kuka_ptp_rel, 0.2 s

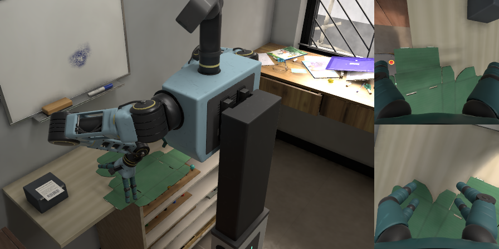R joints 80 26 -124 102 -134 69 73, 452 -140 922, 37 -22 -90, -87 -43 -25, 74, tips 19 -45 131, 19 45 131, -19 45 131, -19 -45 131. L joints 78 29 -131 117 -145 79 110, 366 169 911, 39 28 -88, 92 -6 39, 112, tips 19 94 114, 19 -90 116, -19 -93 114, -19 90 117. Torso joints 872. Base. Camera -519 763 1865, 55 -63 -55, -76 -65 0

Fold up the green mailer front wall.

R: PTP_REL {A1 0.90, A2 -2.45, A3 -0.70, A4 -1.88, A5 3.44, A6 -3.16, A7 -7.99}
R: GRIP(74.0)
L: PTP_REL {A1 -2.53, A2 -1.35, A3 -1.84, A4 2.68, A5 -3.73, A6 1.73, A7 4.91}
